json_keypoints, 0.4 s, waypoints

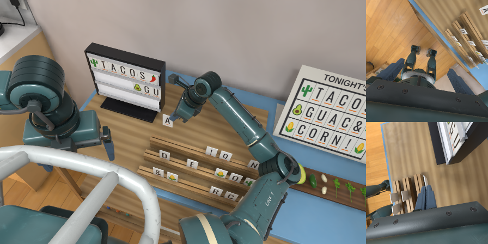R 520 -259 170, 23 39 -89, 85 -52 0, 1. L 289 -7 380, 0 0 -100, 0 -100 0, 110. Base. Camera 15 -125 832, 57 -19 -80, -24 -97 7
{"right": {"points": [492.7, -305.5, 276.9, 511.4, -253.3, 169.9, 529.6, -264.4, 169.8]}, "left": {"points": [288.4, -7.1, 499.5, 288.6, -72.2, 379.6, 288.4, 57.8, 379.4]}, "base": [0.0, 0.0, 0.000]}

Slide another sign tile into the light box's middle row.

{"right": {"points": [567.5, -343.6, 302.6, 586.6, -291.7, 195.6, 603.9, -302.2, 195.5]}, "left": {"points": [288.6, -7.1, 499.5, 288.7, -72.2, 379.6, 288.5, 57.8, 379.4]}}
